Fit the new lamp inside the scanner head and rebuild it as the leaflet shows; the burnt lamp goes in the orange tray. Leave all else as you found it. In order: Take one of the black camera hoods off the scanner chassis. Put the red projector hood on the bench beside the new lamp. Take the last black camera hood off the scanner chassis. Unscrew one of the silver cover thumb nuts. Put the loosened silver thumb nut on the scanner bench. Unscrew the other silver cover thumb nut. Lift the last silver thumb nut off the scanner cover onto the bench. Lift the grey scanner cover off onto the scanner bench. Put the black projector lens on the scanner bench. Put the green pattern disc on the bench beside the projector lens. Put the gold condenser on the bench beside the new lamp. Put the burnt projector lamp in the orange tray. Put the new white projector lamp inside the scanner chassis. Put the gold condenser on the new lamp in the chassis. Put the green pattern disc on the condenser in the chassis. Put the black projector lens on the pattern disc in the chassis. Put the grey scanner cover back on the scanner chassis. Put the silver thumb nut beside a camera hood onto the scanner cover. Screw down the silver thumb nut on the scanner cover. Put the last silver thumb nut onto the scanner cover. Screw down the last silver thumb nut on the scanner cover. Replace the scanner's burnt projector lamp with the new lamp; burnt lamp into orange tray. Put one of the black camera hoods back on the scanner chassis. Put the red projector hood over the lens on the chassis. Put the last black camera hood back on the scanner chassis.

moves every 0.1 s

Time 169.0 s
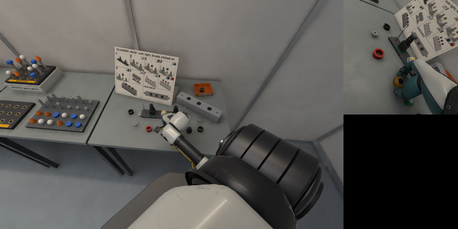C553 R491678357500600500458500591031t515523624i524568625m506569625r490540566l478539560e547633270 E459553

Rt500504500i500495500m500495500
Rt500501500i500499500m500495500
Rt500504499i499498499m500499499
Rt501511497i499496498m500497498r500500498l501500498
Rt501518495i499493498m499494497r500500497
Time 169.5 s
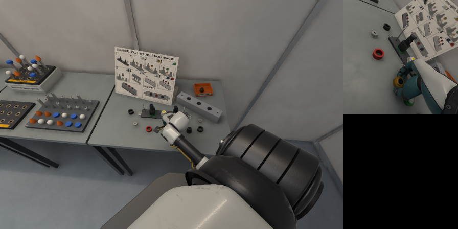C553 R491678357500600500458500591027t515524624i524567625m507566625r490540565l479539559e547633270 E459553

R499493502500501500500t501518495i499492498m499492497l501500497
R497482506t501516496i499491498r500500497
R494473517500502500500m500492497r500500497l501500497
R490471531500504500500
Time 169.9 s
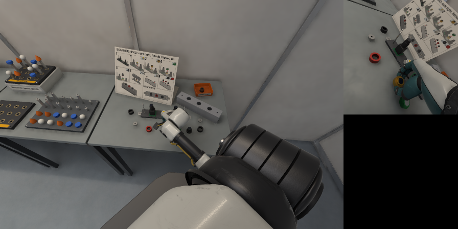C553 R490673361500600500460500592026t515526624i524566625m506566625r490540561l479539556e546633274 E459553

R487475544500505500500r500501497l500500498
R486480549500505499500l500500498
R488489542
R492498528501502500500r500501498l500501498
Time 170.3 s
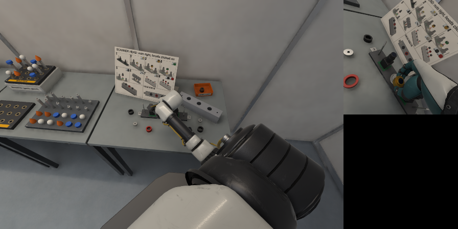C553 R485665379500600499465501594026t515525624i524566625m506566625r490541559l479539553e536631290 E459553

R496503514
R499502504
Rr500501499l500501499
R500500498
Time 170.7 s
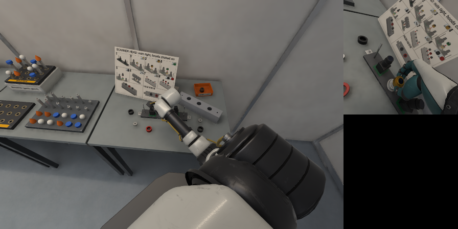C553 R484666383500600500466500594026t515525624i524566625m506566625r490542557l478540552e534630293 E459553

hold
hold
hold
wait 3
R500498498
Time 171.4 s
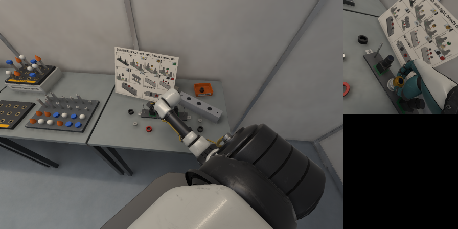C553 R484667383500600500466500594026t515525624i524566625m506566625r490542556l478541551e534630292 E459553

hold
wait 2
R500500499
R500503498
R500505498
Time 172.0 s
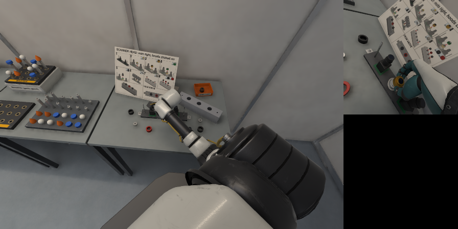C553 R484668382500600500466500594026t515525624i524566625m506566625r490542556l478541551e534630292 E459553

R499505499
R499505499
R499504499
hold
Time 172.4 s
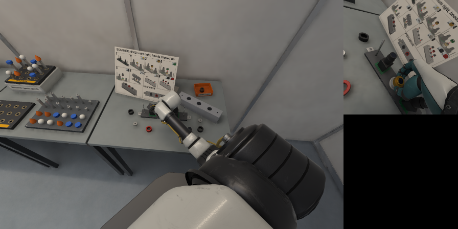C553 R484670382500600500466500594026t515525624i524566625m506566625r490542556l478541551e534630291 E459553

hold
hold
Rt500508498i499496499m500496499
Rt499500500i500499500m500499500
